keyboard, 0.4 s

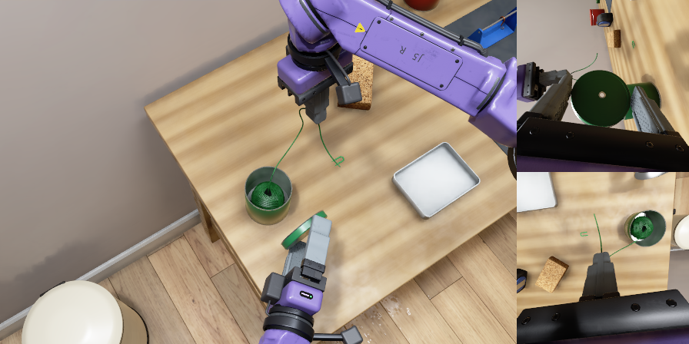R 87 688 398, 10 98 -14, -81 0 -59, 0. L 77 764 223, 25 18 95, -28 96 -10, 83. Camera 892, 0 92 40, 100 0 0

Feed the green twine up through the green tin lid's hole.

L> d11 f4 w12 i2 j6 x10
